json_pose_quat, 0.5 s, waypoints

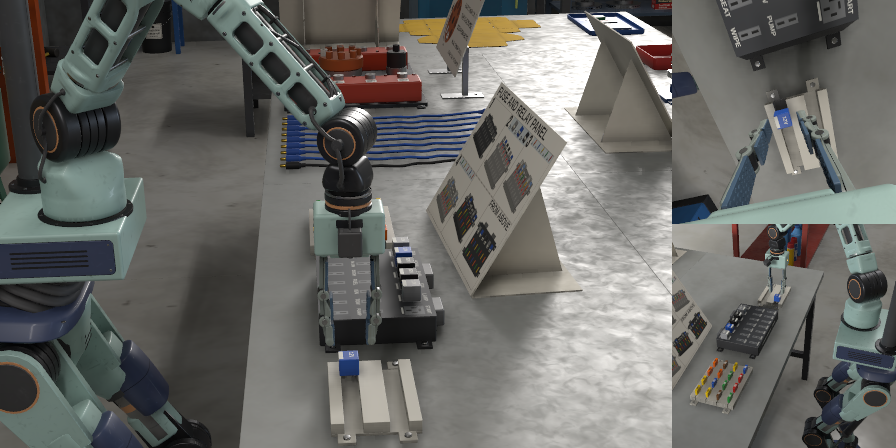R 439 -267 886, -1 1 -100, 100 -1 -1, 44. Base. Camera 387 -1618 1558, 2 93 -36, 100 -4 -3
{"arm": {"position": [0.439, -0.267, 0.886], "rotation": [0.005, -0.709, -0.705, 0.000], "gripper": 0.044}, "base": [0.000, 0.000, 0.000]}

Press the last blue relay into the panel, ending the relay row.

{"arm": {"position": [0.437, -0.273, 0.882], "rotation": [0.003, -0.713, -0.701, 0.002]}}
